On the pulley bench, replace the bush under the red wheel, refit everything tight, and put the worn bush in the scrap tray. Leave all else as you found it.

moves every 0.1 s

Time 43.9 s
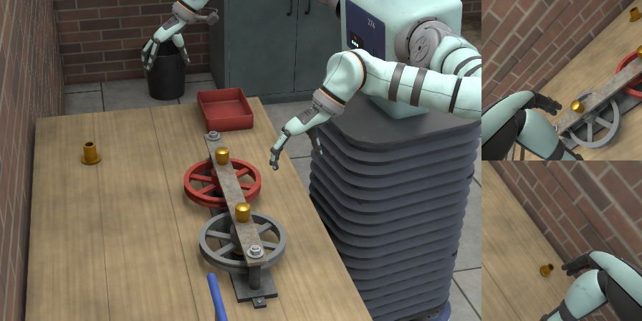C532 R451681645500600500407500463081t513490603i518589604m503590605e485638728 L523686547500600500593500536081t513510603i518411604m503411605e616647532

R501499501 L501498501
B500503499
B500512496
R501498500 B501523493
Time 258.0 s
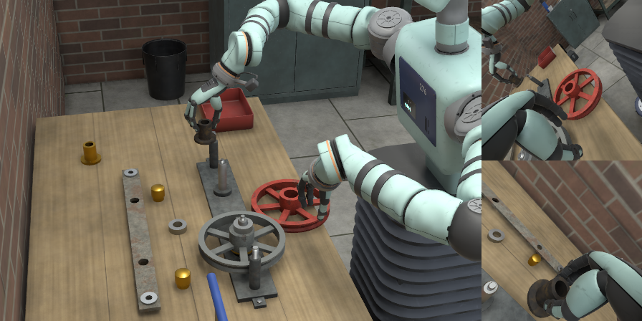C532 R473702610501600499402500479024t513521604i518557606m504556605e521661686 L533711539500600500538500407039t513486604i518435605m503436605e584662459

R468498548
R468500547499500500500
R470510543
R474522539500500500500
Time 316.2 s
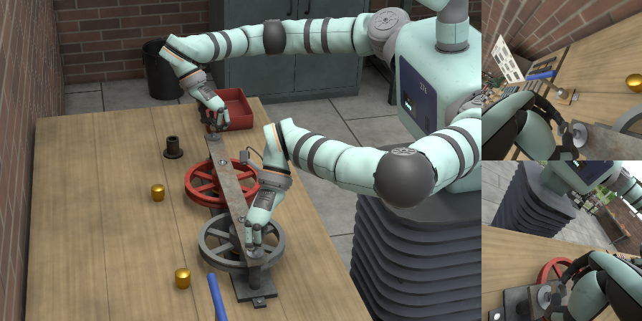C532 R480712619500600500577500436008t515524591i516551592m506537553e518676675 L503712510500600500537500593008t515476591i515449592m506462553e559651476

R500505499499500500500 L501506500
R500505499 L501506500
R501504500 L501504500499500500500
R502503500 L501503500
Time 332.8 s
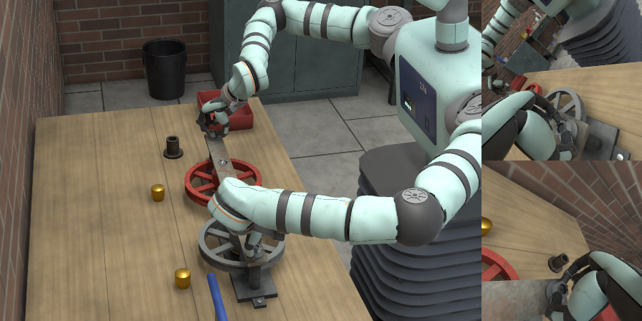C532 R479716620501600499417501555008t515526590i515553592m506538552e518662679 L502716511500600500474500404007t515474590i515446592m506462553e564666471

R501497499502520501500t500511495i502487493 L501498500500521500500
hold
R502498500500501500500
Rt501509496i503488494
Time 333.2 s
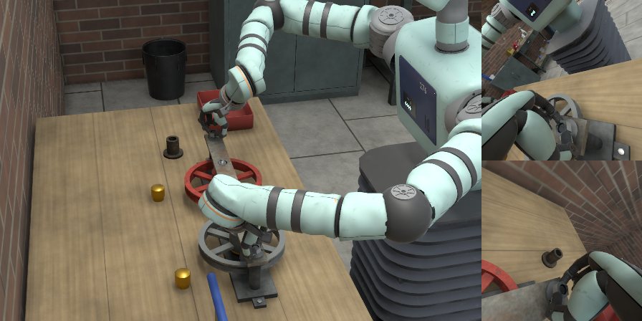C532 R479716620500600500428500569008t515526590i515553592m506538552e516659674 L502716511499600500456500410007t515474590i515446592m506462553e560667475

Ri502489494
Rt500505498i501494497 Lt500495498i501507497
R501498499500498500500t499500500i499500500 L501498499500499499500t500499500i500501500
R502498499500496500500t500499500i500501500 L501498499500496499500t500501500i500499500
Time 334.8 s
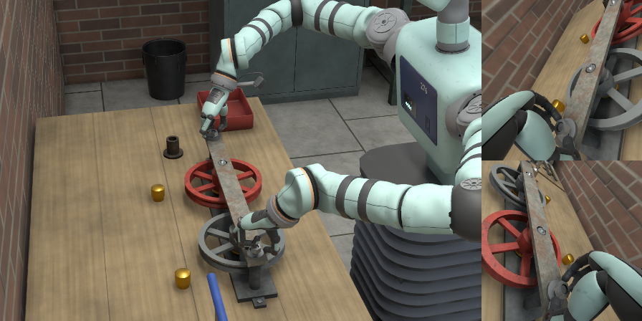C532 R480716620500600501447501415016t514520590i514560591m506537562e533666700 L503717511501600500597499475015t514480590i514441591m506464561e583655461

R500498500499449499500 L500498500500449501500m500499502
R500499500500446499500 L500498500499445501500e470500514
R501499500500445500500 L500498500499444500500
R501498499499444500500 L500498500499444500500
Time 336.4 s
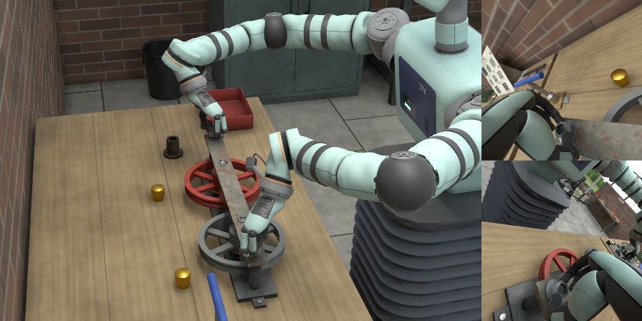C532 R479716620500600500562500422009t515524590i515554592m506537562e519673679 L502716511500600500555500584009t515476590i515446591m506463562e560652475

R502499501500538500500t500502499i501495498 L502499500500538500500t500498499i501504499
R502499500500549501500t501514493i503485491m500500498e522496535 L502499500500549500500t501486493i503514492m500500498e535510475
R502498500500554501500t503524485i505477483m500500497 L502499500500554501500t503477486i505522484m500500497
R501498501499555500500t504525484i505477482 L501498500501556501500t503475484i505523482
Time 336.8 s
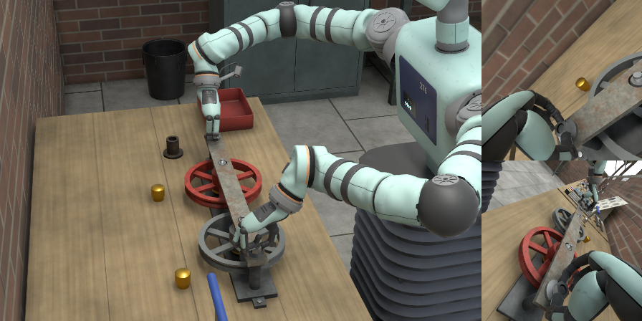C532 R479717620500600501494501400007t514525590i517552591m506537560e528671694 L503717511501600499597499525007t514474590i516447591m506463560e574656465

R501498501499554500500t504525485i503477484m500500497 L502498500501555500500i505524483m500500497
R502498501500553501500t503522487i504479486m500500497 L502498500501553500500t504478487i504522485m500500497
R502499501500551501500t502519489i504481488 L501499500501551500500t504480488i504521486
R502499501499549500500t501516491i503483490m500500497 L501499499500548501500t504483490i504519488m500500497
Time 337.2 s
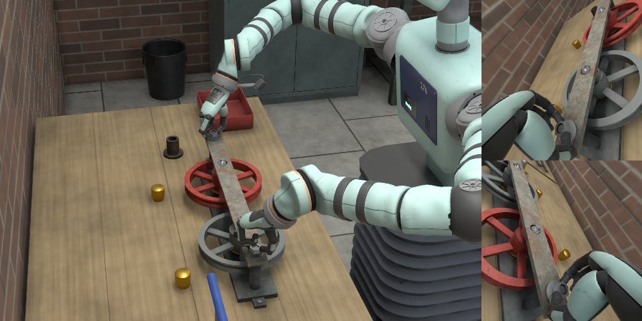C532 R479716620500600501425501434007t516526590i515553592m506537557e532664700 L503717511501600499586498449006t514474590i515446592m506463557e582655461

R502499500499550500500t500512494i503486493 L501499499500549501500t503487493i503516492
R502499500500553501500t499508496i502490495m500500498 L501498500501553500500t502490495i502513494m500500498
R502499500500556501500t499505497i500492496m500500498 L501498500502555500500t501492496i502511495m500500498
R502499500500556500500t500503498i499493497 L501499500502555500500t501494497i502509496m500500498
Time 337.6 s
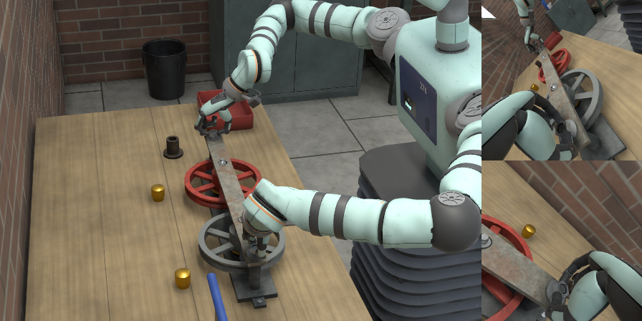C532 R479717620500600499400500509007t515526590i515553592m506537554e526665692 L503717511500600500523500403006t515474590i515447592m506463554e576662464

R502498500501555500500i500494497m500501498 L502498501501555500500t500496497i501508496e459511525
R502498500501555500500t500505498i501491496 L502498501500555500500t500496498m500499499
R502498500502541501500t500508497i501489495 L502498500500541500500t501495498i502509496m500499499
R502497500502518501500t500509496i502488494 L502498500500519500500t501492497i502510495
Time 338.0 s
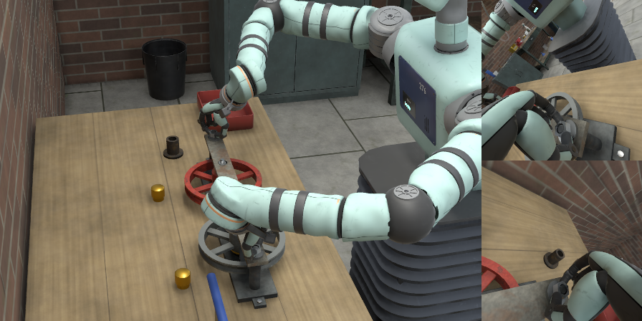C532 R479717620500600499425500567008t515525590i515553592m506538552e516660676 L503717511500600501460500408007t515474590i515447592m506462553e561666473

Rt500510496 Lt501490496i502512494
hold
Rt500508497i502490495
Rt500504499i501495498 Lt501495498i501506497
R502498500500499500500t500499500i500499500 L502498500500498500500t500501500i501500500
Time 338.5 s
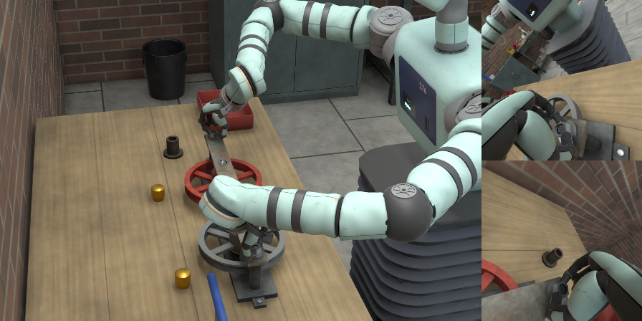C532 R479717620499600500428500569008t515525590i515553592m506538552e516660675 L503717511500600500457500410007t514475590i515447592m506462553e560666474

R502498500500496500500i500501500 L501498500500496500500i500499500
R502498500501494500500t500498500i500502500 L501498500500495500500t500502500i500498500
R501498500501488500500t500497500i500502500 L501498500500488500500t500503500i499498500
R501498500500479500500t499496500i499503499 L501498500500479500500t499504500i499497500
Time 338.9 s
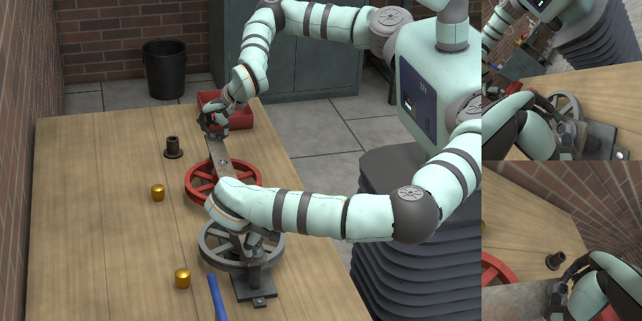C532 R479716620500600500418500558012t515523590i515556592m506538552e517661677 L503717511500600500470500404011t514477590i514445592m506462553e562666473

R501499500500467500500t499496500i499505499m500499504 L501499500500467500500t500504500i499495499m500501504
R501499501500454500500m500499505 L502499501500454500500m500502506e530492479
R501498501500447500500m500500506 L502498501500447500500i500498499m500501507
R501498501500445500500i500501500m500500505e525500534 L501498500500445500500m500500505
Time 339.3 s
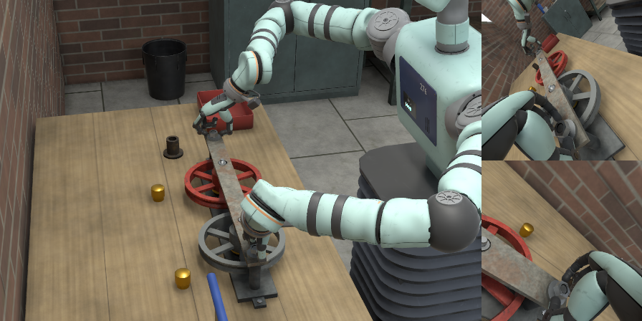C532 R480717619501600501400501492017t514520590i514560592m506537558e525667691 L503717511501600499539498408016t514481590i514440591m506464559e575662464

R501498501500446500500i500499500m500500505 L500498500500447501500m500500504
R500499501499449500500 L501498500500450501500
R499499501499451500500 L502499501501452501500
R499498501499452500500 L501499501501452501500
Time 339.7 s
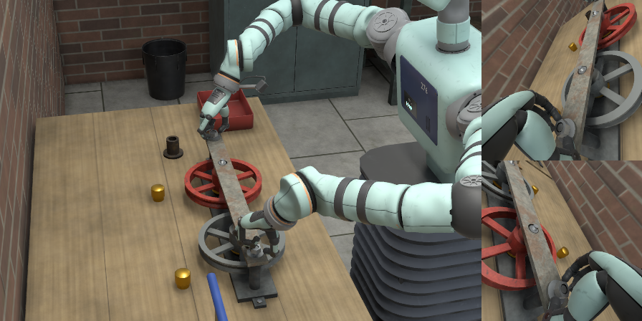C532 R480717620500600501434501425016t514520590i514559592m506537562e532665700 L503717511501600499592499460016t514481590i514441591m506464562e582654461

R500498500499452500500 L500499501500451500500
R500498500499449500500 L500498500500449501500
R501498500500446500500 L500498500500446501500
R501498499500445500500 L500498500500444501500
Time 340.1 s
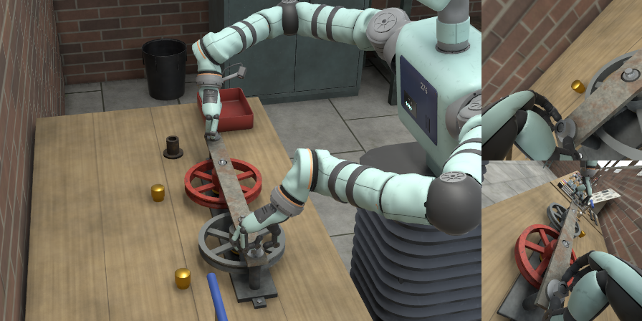C532 R479716620500600501506501400016t514520590i514559592m506537562e529670695 L503717512500600501593499536016t514481590i514441591m506464562e576654464

R501498499500444499500 L500498500499444500500e457495527
R502498500500444499500 L500498500499444499500
R502498500500448500500 L501498500499448499500
R501498500501467501500 L502497500498468500500
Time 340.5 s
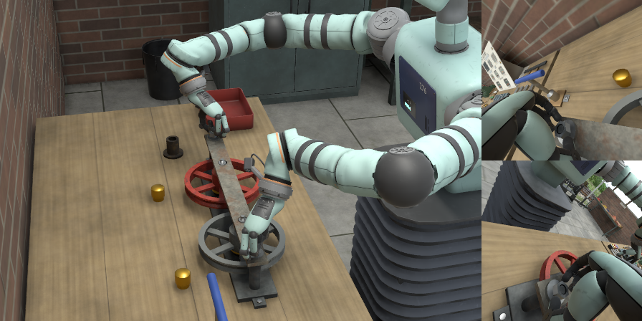C532 R479716620500600499574499432016t514520590i514559592m506537562e518672679 L502717512499600501542499591016t514481590i514441591m506464562e559650476

L502497500498488500500
hold
R503498500
Rt500502500i500497500 Lt500497500i500502500
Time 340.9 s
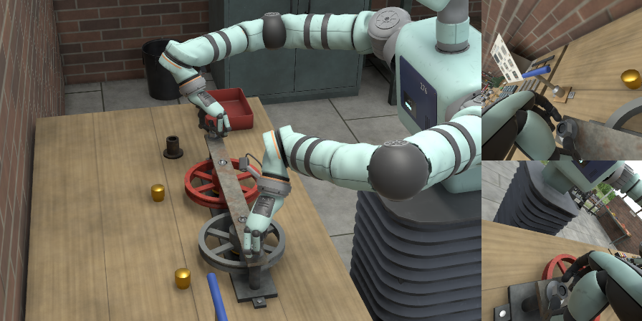C532 R480716620500600500577500436016t514520590i514559592m506537562e517672676 L503716511499600500537501593016t514481590i514441591m506464562e557649478

R501499500500501500500t500505500i500495500 L501499500500501499500t500495500i500504500
R501499500500502500500 L501499500500502499500
R501499500500504500500i500495500 L501499500500504500500i500504500
R501498500500507500500i500497500 L501498500500508500500i500504500
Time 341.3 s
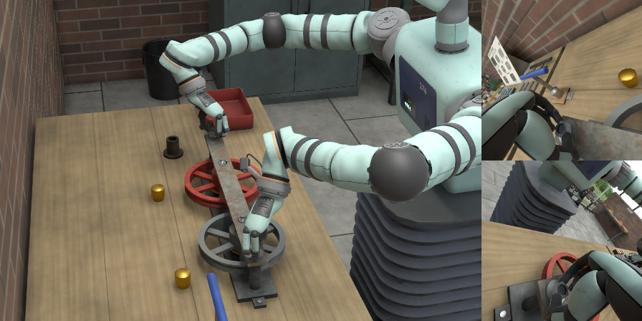C532 R479716620500600500573500432009t514524590i515554592m506537562e518672677 L503717511500600500542500591009t514476590i515445591m506464562e557649478

R502498500500516500500t500499500i500499500 L502498500500516500500t500499500
R502498500500526500500t501508496i502490494m500500499 L502499500501525500500t501498498i501504498
R502499500500538500500t502519490i504481487m500500497 L502499500501538500500t502486493i503514492m500500498
R501499501500549501500t504526485i506477482 L502499500500550500500t503477486i505522484m500500497
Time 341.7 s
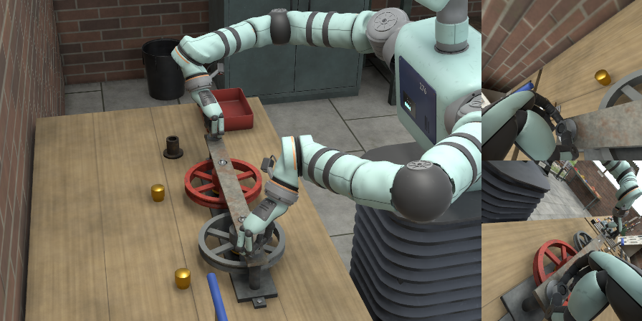C532 R479717620500600501535501406008t515525590i515552591m506537560e522673686 L503717511501600500578499562007t514475589i516447591m506464561e565653471

R502498501500554501500t503523486i505478484m500500497 L502499500500555501500t503475484i505523482
R502498501499555500500t503523486m500500497 L502498500501555501500t504474483i505525482m500500497e537500480
R502499501499554500500t502521488i505479486 L503499500501554500500t504475484i505524483m500500497
R503499501500551501500t501518489i504481488m500500497 L503499500500552500500t504477486i505523485
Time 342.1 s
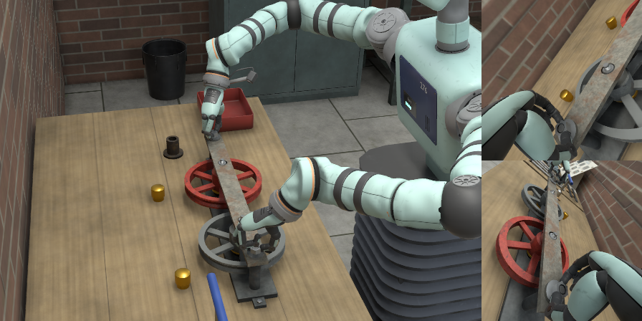C532 R479716620500600501455501410007t515526590i515553592m506537557e532667699 L503717511501600499599499485006t514473590i515446591m506464557e580654462

R504499501500549500500t501515491i504483490 L502499499500549500500t503480488i504521487m500500497
R504499500499549500500t500512493i503485492m500500498 L502499499501547501500t503484490i504519489
R503499500499550501500t500509495i502488494m500500498 L502499499501549501500t502488493i503515492m500500497e493522501
R503499500500553501500t500507496i502489495m500500498 L502499499500552500500t502491495i502512494
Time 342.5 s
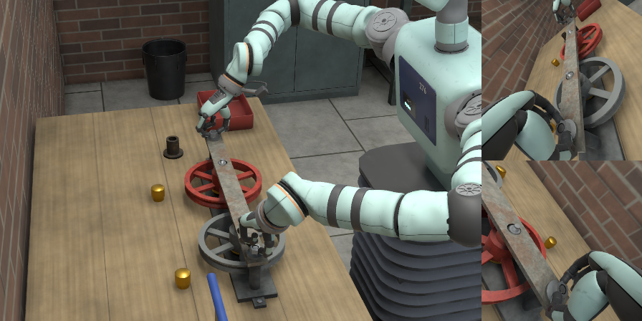C532 R480717620500600500406500465007t515526590i515554592m506537554e531664698 L503717511500600499562499422006t514473590i515446592m506464554e582657461

R503499500500555500500t500505498i502490496 L502499499501554500500t501493496i502510495m500499498
R503499500500555500500t500505498m500501499e473497462 L502499500501555500500t501494497i502509496
R503498499501555500500t500507497i502488494 L502499500501556500500i502510495
R502498499501555500500t500508496i502487493 L502498500500556499500t501490495i502514493m500499500
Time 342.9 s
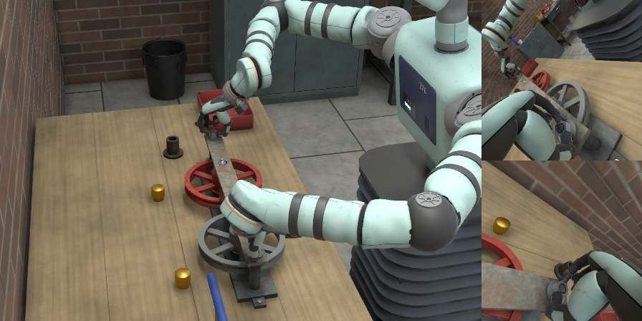C532 R479717620501600499411501546007t515526590i515554592m506538553e520663684 L503717511500600500484500401007t514474590i515446592m506463553e569666468

R502498499502543501500 L502498500500543499500t502488494i503516491
R502497499502521501500t500509496i503486493 L502498500500521500500t502486494
R503497499 Lt502486493i504517490
hold
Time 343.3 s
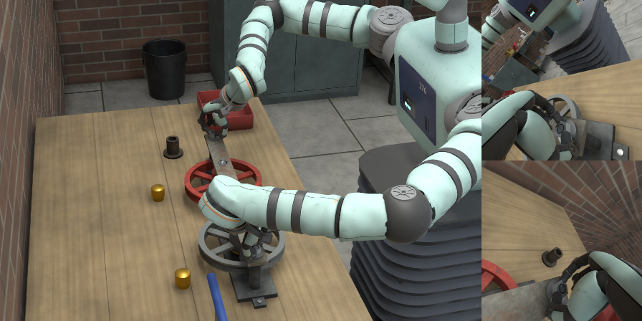C532 R480717620499600500428500570007t515526590i517553592m506538553e516658674 L503717511500600500456500410007t514474590i515447592m506462553e560667474

Ri501487493 Lt502486493i504516491
Rt500505498i500493497 L502498499500499500500t501493497i502509496
R502498499500498500500t500500499i499500500 L502498499500498500500t500499500i500501500
R502498499500496500500t500499500i500501500 L502498499500496500500t500501500i500499500
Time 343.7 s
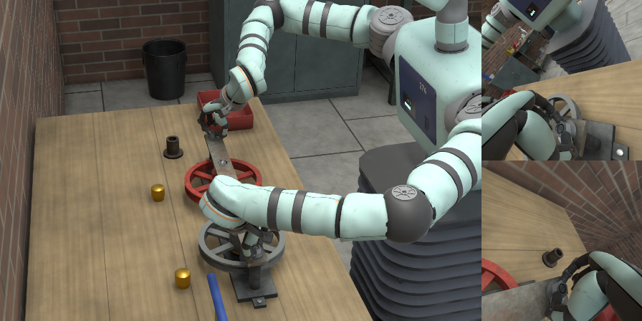C532 R480717620500600500427500568008t515526590i516554592m506538553e516659675 L503717511500600500457500410007t514474590i515446592m506462553e560667474

R502498499501495500500t500498500i500502500 L502498499500494500500t500502500i500498500
R502498499501489500500t499497501i500502500 L502499500500488500500t500503500i500498499
R501499500500480500500t499496500i500502499 L501499500500480500500t500504500i500498500
R501499500500468500500t499496500i499504499m500499503 L501499501500468500500i500496500e520496485
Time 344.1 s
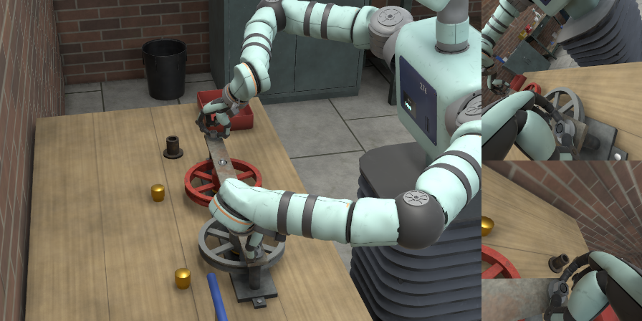C532 R480717619500600500413500549013t514522590i516557592m506538553e517661679 L503717511500600499480499402012t514477590i514443592m506462553e564667471

R501499501500455500500i499504499m500500505 L501498501500455500500
R502498502500448500500 L502498500500447500500t500502500m500501502
R501498502500445500500t500499501i499500500m499500505 L502498500501445500500m500501505
R500499501499446500500m499499504 L501498501501446501500
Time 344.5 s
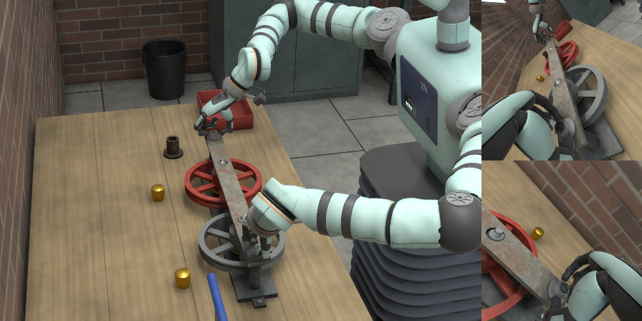C532 R480717620501600501404501474016t514520590i515560592m505538559e527666694 L503717511501600499555498417015t514479590i514440592m506463556e578662462

R500499501499448500500m500499504 L500499501500449501500m500500505
R500499501499451500500 L501499501501452501500m500500504
R499499500499452500500 L501499501501452500500m500500504
R499498500499452500500m500500501 L501498501500451500500
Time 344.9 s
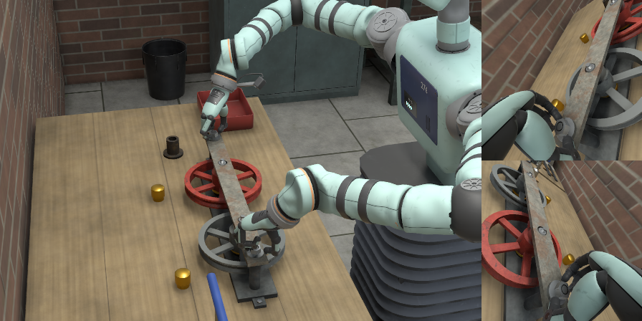C532 R480717620500600501447501415016t514520591i514559592m506537562e533665700 L503717511502600500597498476015t514480590i514440592m506463561e583655461

R500498500500450500500 L500498501500449501500
R501498500500446500500 L499498501500446501500e471501513
R501499500500444499500 L499498500499445501500
R501499499500444499500 L500498499499444500500
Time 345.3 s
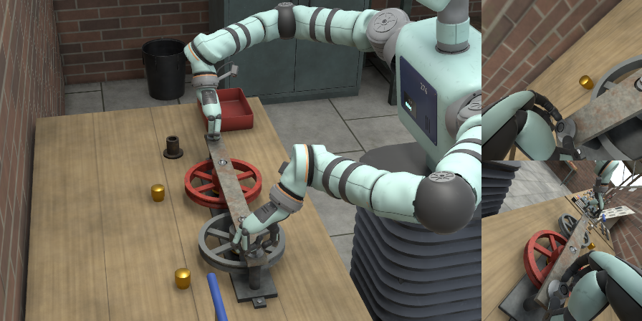C532 R480717620500600500525500403016t514520591i514559592m505537562e526671692 L503717511500600501585499553015t514480590i514440592m506463562e572655466

R501498499500444500500 L501498499499444500500
R502498500500447500500 L501498500499447499500e459484535
R502498500501465501500 L502497500498465499500
R501498500501487501500
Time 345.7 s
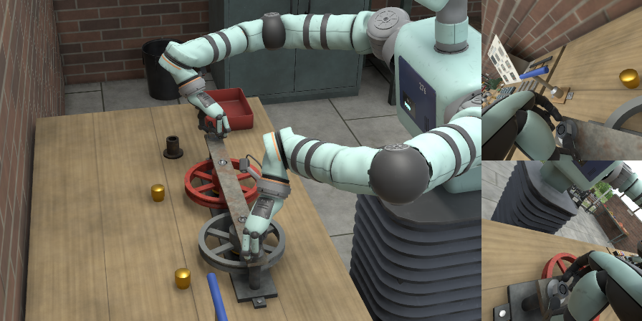C532 R479717620500600499576500436016t514520591i514559592m505537562e518672677 L503717511500600500538500593015t514480590i514440592m506463562e558650478

R502498500
L502498500500500500500
Rt500502500i500498500 Lt500498501i500503500
Rt500505500i500495500 L500499500t500496501i500505500
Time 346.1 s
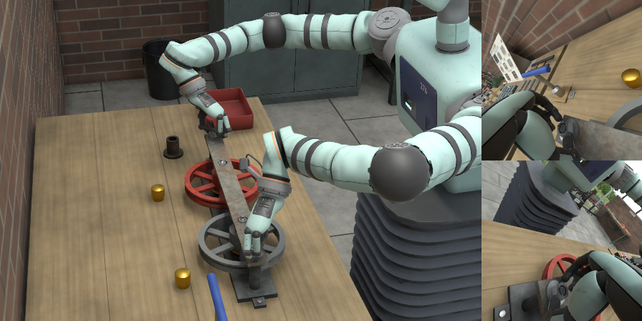C532 R480717620500600500577500436015t514520591i514559592m505537562e517672676 L503717511500600500538500593014t514479590i514441592m506463562e557649478

R501499500500502500500i500495500 L500499501500502500500i500505500
R501498500500504500500i500495500 L501499501500504500500t500497500i500505500
R502498500500507500500 L502498500500507500500
R502498500500515500500t500503497i501494497m500500499 L502498499500515500500t500498500
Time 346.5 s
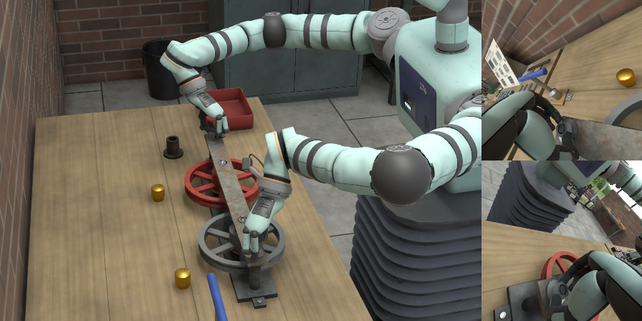C532 R479717620500600500570500429009t514524591i515553592m505537562e518672678 L503717511500600500546500589009t514476591i515446592m506463562e558650477

R502498500500524500500t502514492i503485491m500500497 L501499499500524500500t501493496i502509495
R502499500500537500500t503524485i505478483 L501499500500537500500t502482490i504519488m500500497
R501498500500549501500t504525485i505478483m500500497 L501499500501549500500t503474483i506524481
R502498501500554501500i504477484m500500497e523489535 L502498500501554500500t503477486i505521485
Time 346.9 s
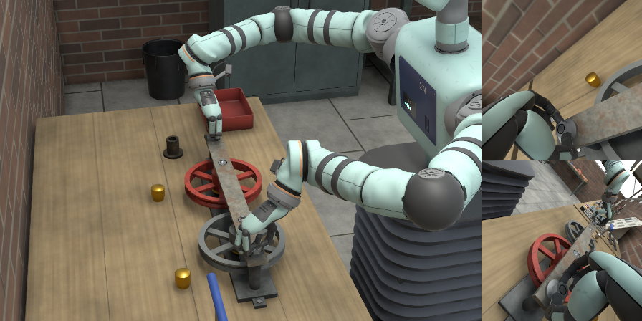C532 R479717620500600501517501401007t514525590i516552591m505537559e525672689 L502717511501600500588499547007t514475591i515448591m506463559e569655468

R502498501500555500500t503523487i504479486 L502498500500555501500i504521486m500500497
R502499501499554500500t503520488i504480487m500500497 L502499499500555501500t503480488i504520487
R502499501499553501500t502517490i503483489 L502499499500554500500t503483490i504518489m500500497
R503499501500551500500t501513493i503486492m500500497 L502499499501551500500t502488493i502514492m500500497
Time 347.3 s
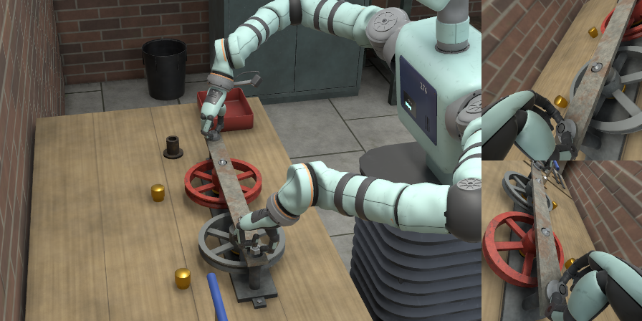C532 R479717620500600501440501420007t515526591i515553592m505537556e532664699 L503717511502600499594498467006t514474591i515447592m506463556e582655461

R503499500500549500500t500508496i501490495 L501499499501549501500t502492495i502511495
R503499500499550501500t500505498i500492497m500500498 L501499499500549501500t501495497i502509497m500500498
R503499500499553501500t500503498i501493497m500501498 L501498499501552500500t500496497i501507497m500500498
R502499500500555500500 L501498500501555500500m500499498
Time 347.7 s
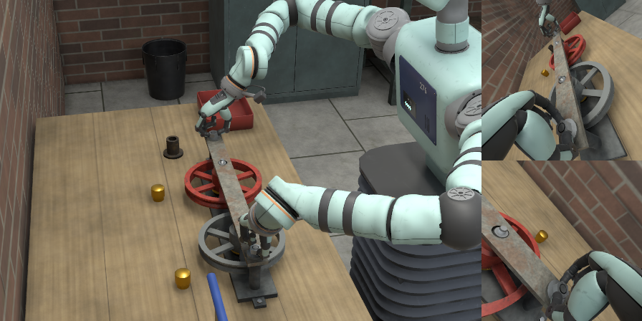C532 R479717620501600499401501485007t515526590i515554592m505537553e529664696 L502717511501600499545499411007t515475590i515447592m506463554e579660462

R502499500501556500500t500504498i502491496 L502498500501556500500i501508496
R502499500501556501500t501507497i502489495 L502498500501556500500t500494498i502509496
R502498499501555501500t501509496i502487493 L502498500501556500500t500493497i502511495
R502497499501543501500t501510495i502487493 L501498500500543500500t500492497i502512494e467501526
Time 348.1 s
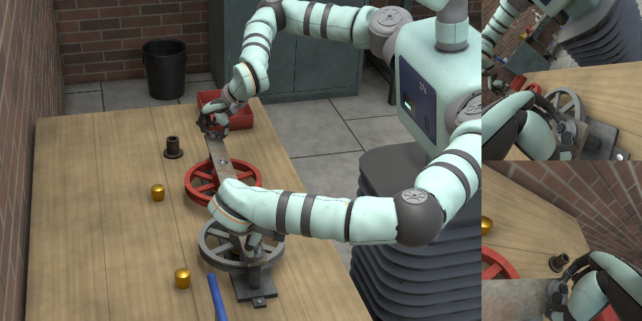C532 R479717620500600499421501561008t515526590i515553592m505538553e518661679 L502717512500600500466500406007t515474590i515447592m506462553e564666471

R502497499501521501500 L501498500500521500500
Rt500510496 Li502511494
Lt500493497i502511495
hold
Rt500505498i500493497 Lt500496499i501505498
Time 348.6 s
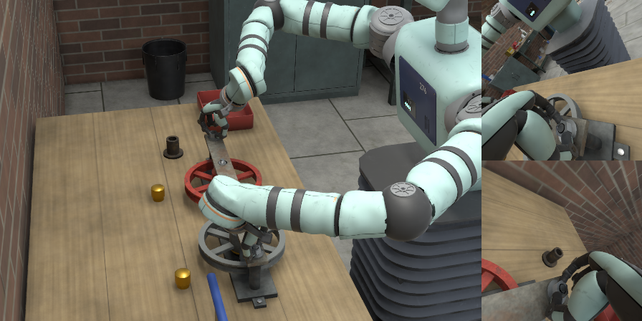C532 R479717620499600500428500569007t515526590i516553592m505538553e516659675 L502717512499600500456500410007t515475590i515447592m506462553e560666475

R502498499501498500500t500500499i500499500 L501498499500498499500t500499500i500501500
R502498499501496500500t500499500i500501500 L501498499500496499500t500501500i500499500
R502498499500495500500t500498500i500502500 L502498500500495500500t500502500i500498500
R501498500500489500500t500497500i500502499 L502499500500489500500t500503500i500498499
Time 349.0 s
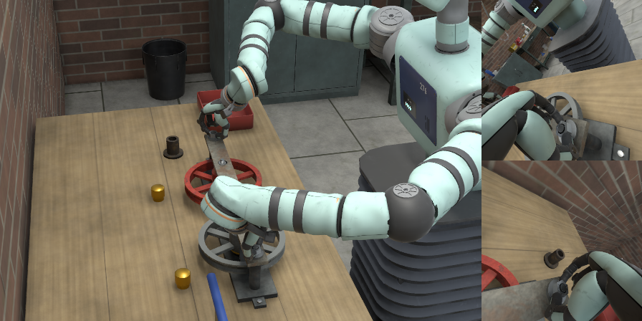C532 R480717620499600500423500564010t515524590i516556592m505538553e516660675 L502717511500600500462500407010t514476590i515445593m506462553e561665474

R501498500500480500500t500496500i500502499 L501499500500480500500t500504500i500497499
R501499500500468500500t499496500i499504499m500499504 L501498500500468500500t499504500i499495499m500501504
R501499501500456500500i499504500m500500505 L501498500500455500500m500500505
R502498501500448500500i498503500m500500505 L502498500500447500500t500502500i500498500m500500505
